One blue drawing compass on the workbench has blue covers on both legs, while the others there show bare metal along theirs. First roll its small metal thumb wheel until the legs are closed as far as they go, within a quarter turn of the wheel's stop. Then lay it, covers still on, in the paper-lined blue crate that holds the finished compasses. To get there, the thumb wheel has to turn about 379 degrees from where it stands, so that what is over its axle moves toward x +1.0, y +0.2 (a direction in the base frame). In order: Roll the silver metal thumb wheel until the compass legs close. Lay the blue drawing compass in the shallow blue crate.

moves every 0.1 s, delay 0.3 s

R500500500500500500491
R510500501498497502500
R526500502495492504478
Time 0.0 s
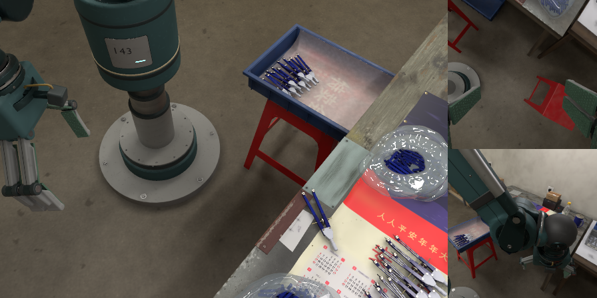C557 R428664347525596484488487402164e423485468

R542501503493488506500
R553502504491485508475
R558502505489483509500
R557502505489483508500
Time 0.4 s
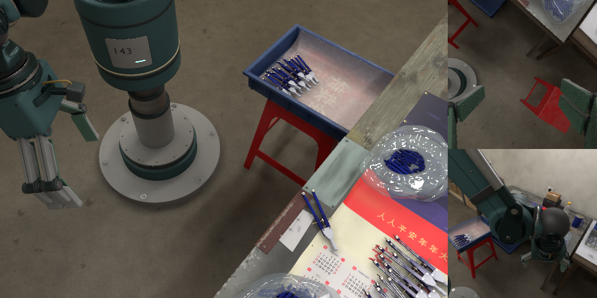C557 R436665347522596482496482402143e425484470

R557504504490483507484
R557505504490482507500
R557506504489481507481
R558506504489481507500
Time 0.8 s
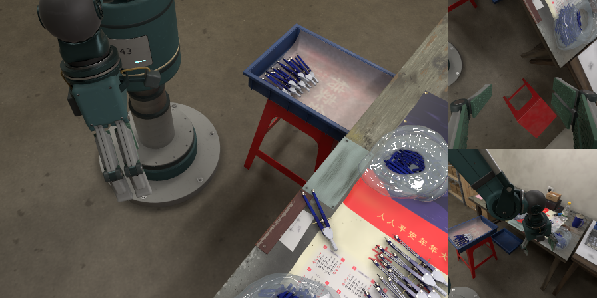C557 R461666349513595472524469408123e432483475

R560508503489480507480
R561510503488479508500
R562511503488478509486
R563512502488477509500
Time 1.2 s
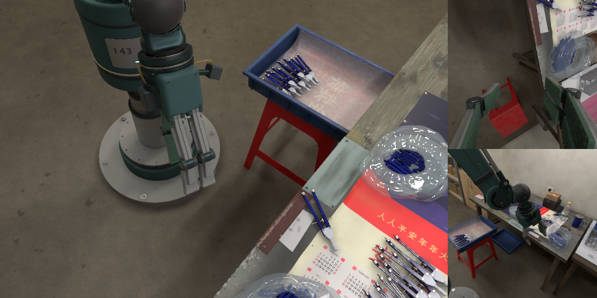C557 R486668351510591459553461425092e440484474

R562514501487476510500
R561515500487475511500
R560517499489474512500
R557519498494475515500
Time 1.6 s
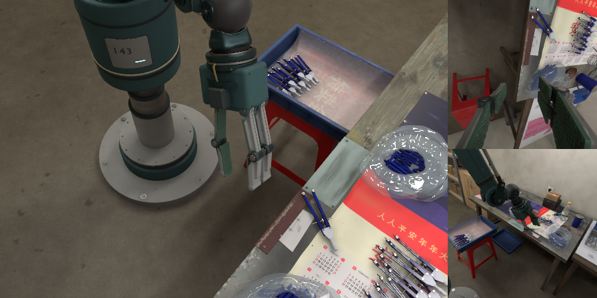C557 R514674352511583445580460455070e454488466

R553521496501478518500
R547523494512488517500
R541525492518498514500
R531524490516502510500
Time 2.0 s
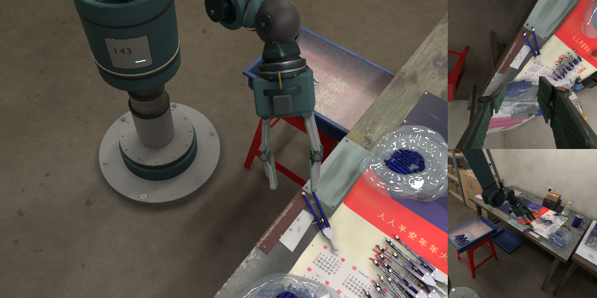C557 R539681352514578438597477493070e473496457

R520520489511502506500
R510511494506501502500
hold
R499499500500499499500
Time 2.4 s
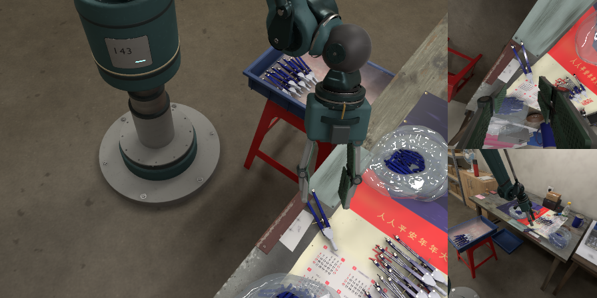C557 R555692348499590456600499495070e487505449

hold
hold
R500509501506500499460
R501518502511501499460
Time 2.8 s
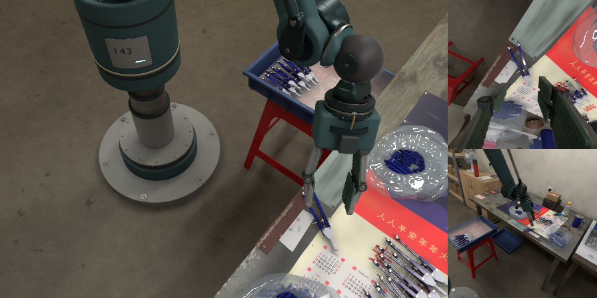C557 R557694348498591459600500495070e490508446

R501521501514501499460
R501519502514501499500
R500518501515501498500
R501517501515501498460
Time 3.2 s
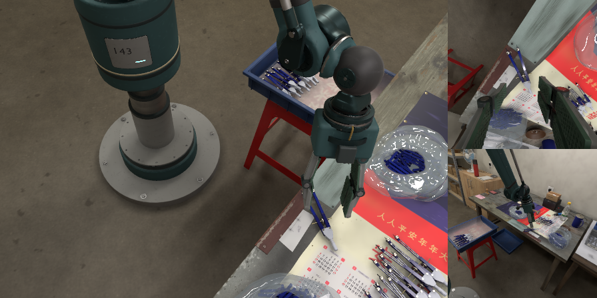C557 R557699348498595469600500494070e490510442

R500517500514500499460
R500517501513500499470
R500515501509501499500
R500512500
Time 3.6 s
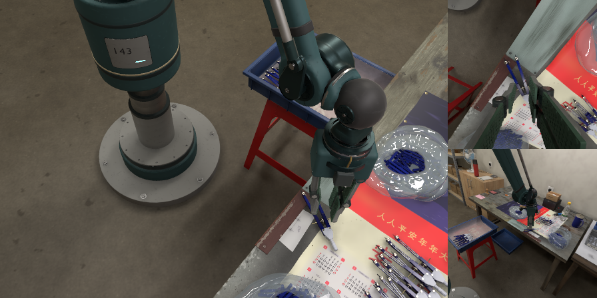C557 R558707349500599490600500493030e492516433

R500506500
hold
hold
hold
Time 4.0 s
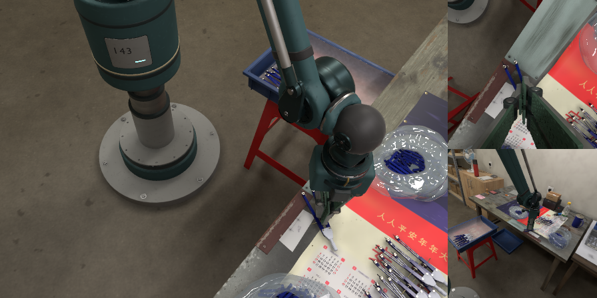C557 R557711349500600499600499492000e494521426

R502504495
R504504489
R505504487
R504504487
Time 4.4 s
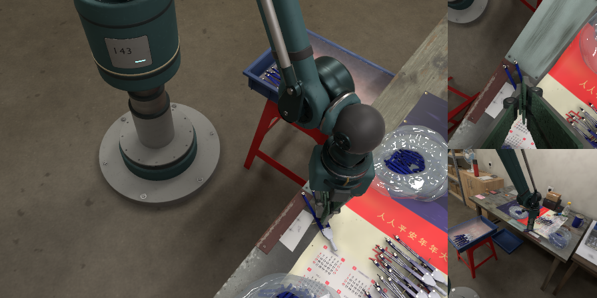C557 R557711349501600499600499492000e493521426

R504504486
R505504486
R505504486
R505505485
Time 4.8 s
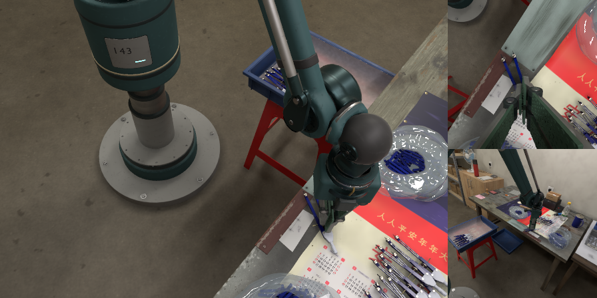C557 R559711343500600500600500492000e494523424

R504505486
R503503487
R501496491
R501490497
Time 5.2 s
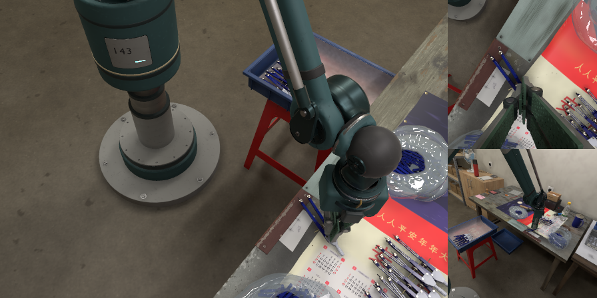C557 R561712338500600501600500492000e495526422

R500491500
hold
hold
hold
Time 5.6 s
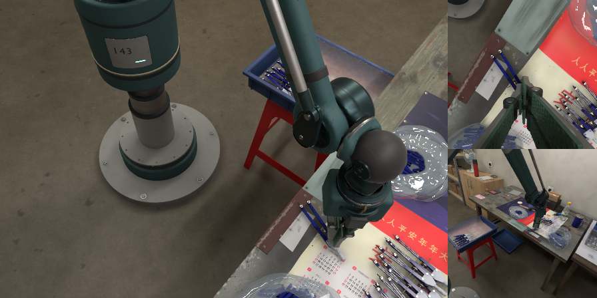C557 R562709335500600500600500492000e494526421

R496501507500494500500
R491502514500489500500
R490503516500488500500
R491504514500489501500
R494506509500493501500
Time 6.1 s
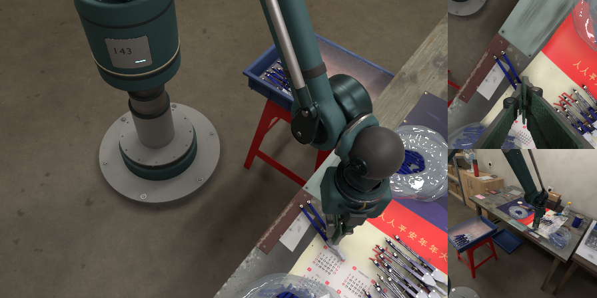C557 R561709337501600500600499498000e494525422

R498508503
R503507495
R506505490
R507505487
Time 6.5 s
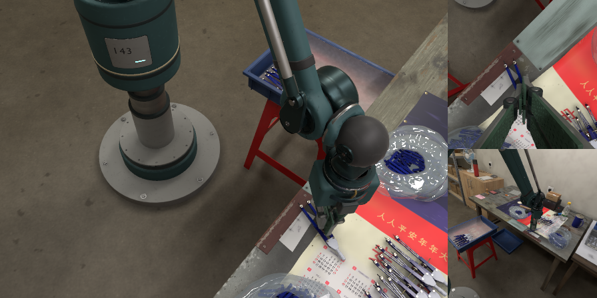C557 R557711342500600499599500511000e493523424

R506506488
R506505487
R506505487
R507505487
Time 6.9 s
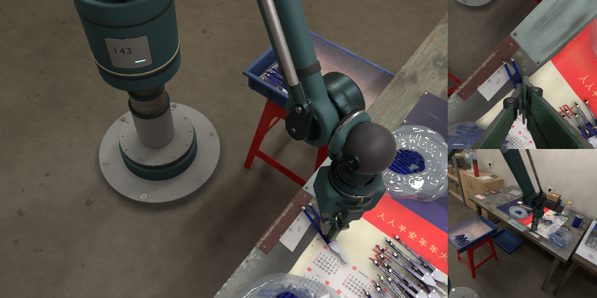C557 R559711338500600499599500511000e494525422

R507504488
R507504488
R506503488
R504497492
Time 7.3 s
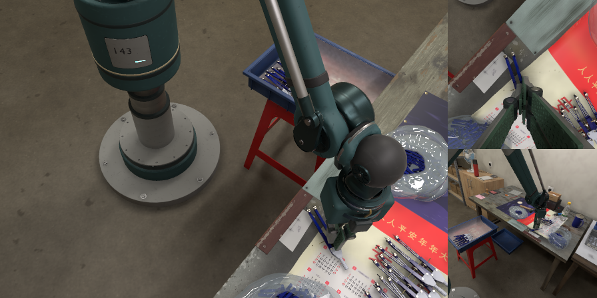C557 R562712333500600500599500511000e495528420

R502492497
R501492500
hold
hold
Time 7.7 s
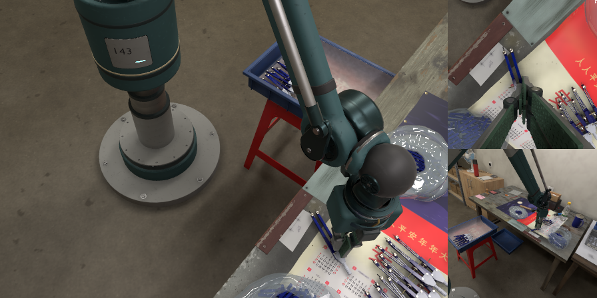C557 R564711329500600500599500511000e496530418

R500500500
R500500499500500500540
R500497497499496499540
R500495494497492499540
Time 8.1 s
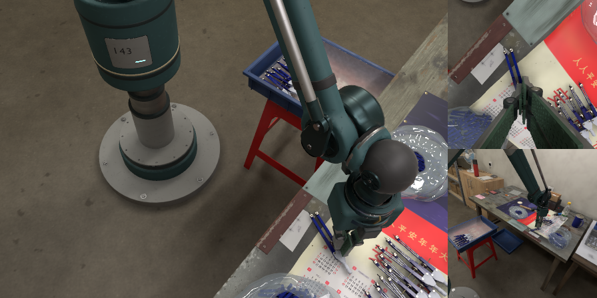C557 R564709329500600500599500511000e495529419

R500494494497491499540
R501496493497491499539
R501498493496491499500
R501500493496491499500
